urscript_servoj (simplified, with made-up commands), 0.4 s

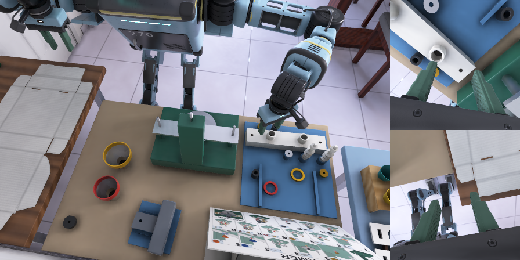R joints 143 58 -71 133 125 -108 83, 322 -237 323, -1 0 -100, 0 -100 0, 43. L joints 116 85 -81 114 90 -92 60, 420 457 140, 1 0 -100, 51 -86 0, 52. Torso joints 328. Base. Camera 887 277 871, -50 -8 -86, -14 99 -1
right: servoj([2.4983, 1.0109, -1.2348, 2.3174, 2.1843, -1.8826, 1.4418])
right: rq_move(154)
left: servoj([2.0187, 1.4823, -1.4222, 1.9950, 1.5692, -1.6011, 1.0470])
left: rq_move(134)
set_torso([0.328])
set_base([0.000, 0.000, 0.0000])

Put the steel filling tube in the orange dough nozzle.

left: servoj([1.9606, 1.4590, -1.4831, 1.7020, 1.5362, -1.4852, 0.9664])
set_base([0.000, 0.000, 0.0001])
